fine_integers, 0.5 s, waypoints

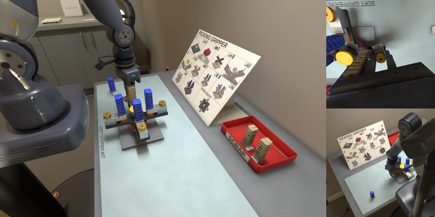R 335 85 116, 1 0 -100, -28 96 0, 29. Base. Camera 293 -478 466, 23 76 -61, 95 -31 -3
33480,8474,11591,-4415,31048,25,2883,0,0,0

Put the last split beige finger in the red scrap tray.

33517,8519,12898,-5090,30959,-1,3340,29,-4,4
